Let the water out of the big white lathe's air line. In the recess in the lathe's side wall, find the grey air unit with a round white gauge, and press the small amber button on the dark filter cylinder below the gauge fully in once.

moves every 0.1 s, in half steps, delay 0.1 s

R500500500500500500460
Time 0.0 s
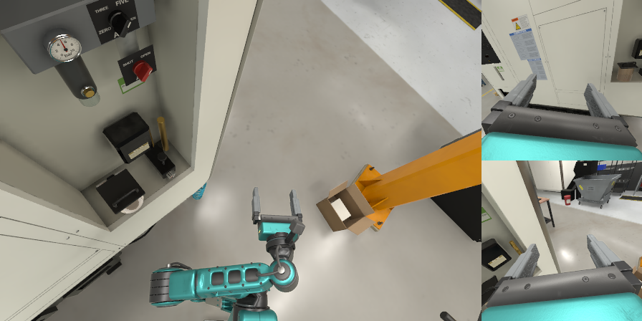C566 R558667295502529596600495500094e493686233 L495684111413507548547536580094e550744048

R488498502501496502460
R470492501504492502460
R449486501505488503460
R429480502507482505460
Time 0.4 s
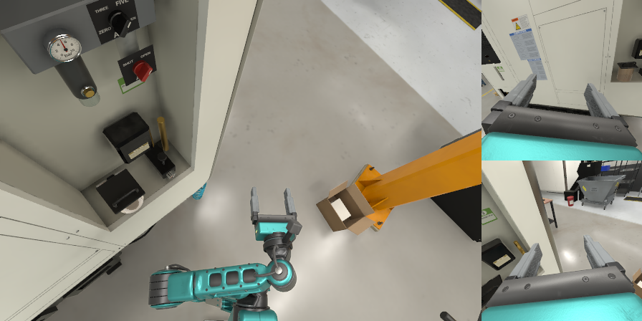C566 R552665295496527596600497505073e492688231 L495684111413507548547536580094e550744048

R413476504509480505460
R404474506509480505460
R397472507509478505460
R397472507509478505460e487534487
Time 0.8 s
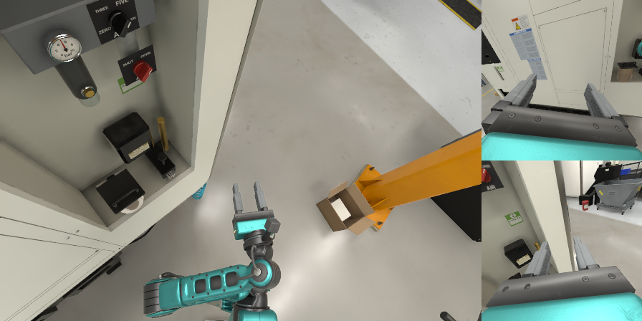C566 R531660297480520596598500520037e489696225 L495684111413507548547536580094e550744048

R398470509509480505463
R400470510508480504500
R400470510509478505500
R400468510511478507500e489524512
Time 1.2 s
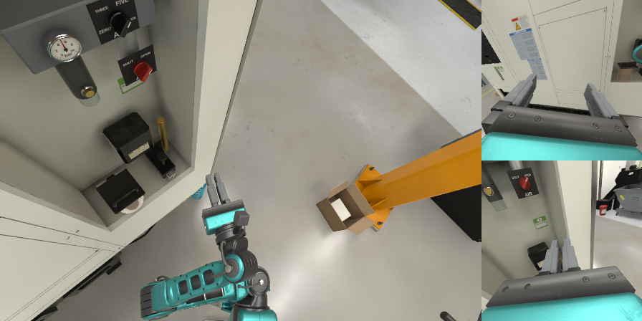C566 R508653299465513593593501536001e486702223 L495684111413507548547536580094e550744048

R399468513509480505500e489522527
R402470516508480504500e492516519
R402468516509478505500e498506510
R403464518511478507500e498504510
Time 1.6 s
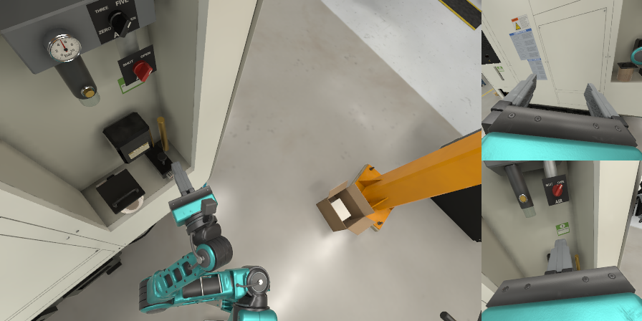C566 R486646302450505586587502550000e485705227 L495684111413507548547536580094e550744048

R405466524509480505500
R408466527509480505500
R415464529509478508500
R423464530511478507500e507478518
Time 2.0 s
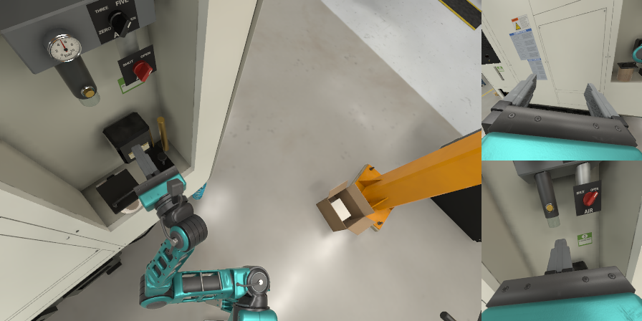C566 R465639308437497577577502563000e485704232 L495684111413507548547536580094e550744048

R439468530509482505500
R455474527508484504500
R471482521505488503500
R485488513505492503500
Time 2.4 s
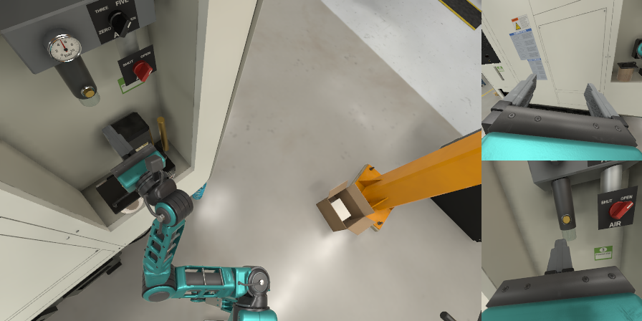C566 R454633314428491569569501572000e486699236 L495684112413507548547536580094e550744048

R492492506
hold
hold
R501498502
R497490513
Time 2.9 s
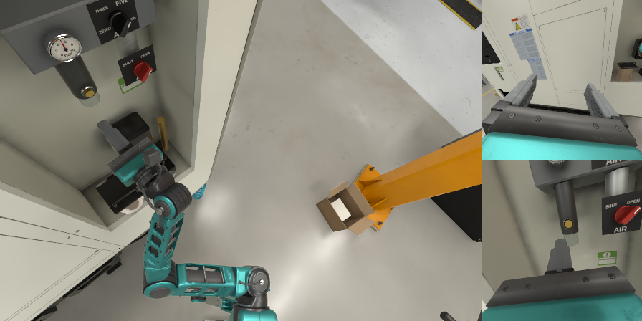C566 R453632315427490567568500573000e487699238 L495684111413507548547536580094e550744048

R495478525
R491470536
R486470543
R482478541
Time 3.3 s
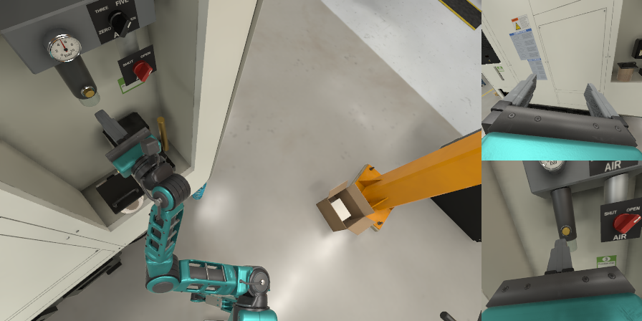C566 R451627321427490568568500573000e490693244 L495684111413507548547536580094e550744048

R480488532
R481494524
R484498518
R489500515
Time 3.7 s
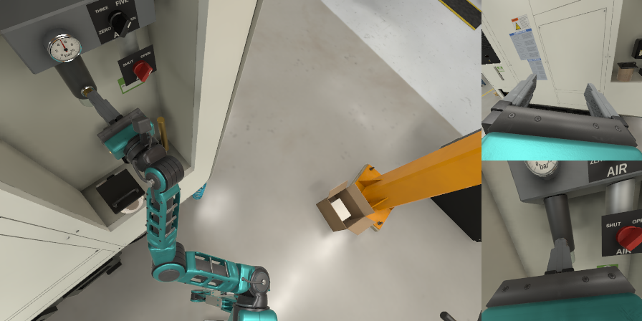C566 R447624328427490567568500573000e492690249 L495684111413507548547536580094e550744048

R490500510
R489500515
R486500517
hold
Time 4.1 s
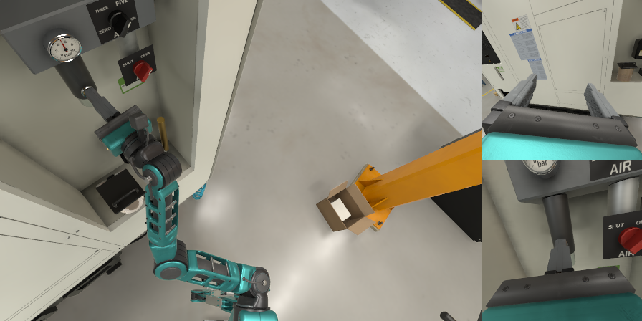C566 R446624328427491567568500574000e493690250 L495684111413507548547536580094e550744048

R486500517501500502500
hold
hold
R500500503
